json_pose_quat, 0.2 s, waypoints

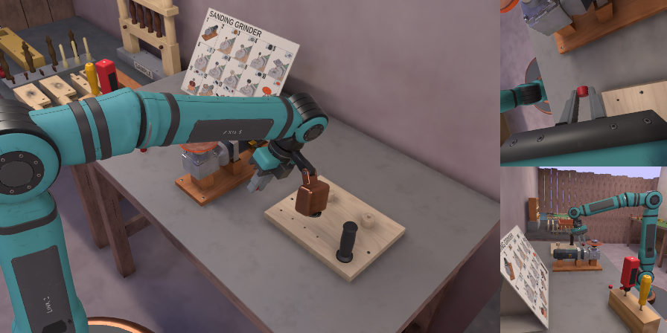R 518 244 103, -40 14 -91, 84 46 -30, 19. Base. Camera 341 -538 810, 16 76 -63, 98 -20 0
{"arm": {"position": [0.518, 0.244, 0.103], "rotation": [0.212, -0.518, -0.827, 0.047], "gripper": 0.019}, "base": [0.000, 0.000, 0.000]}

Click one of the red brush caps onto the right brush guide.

{"arm": {"position": [0.546, 0.289, 0.102], "rotation": [0.384, -0.520, -0.763, 0.003], "gripper": 0.010}}
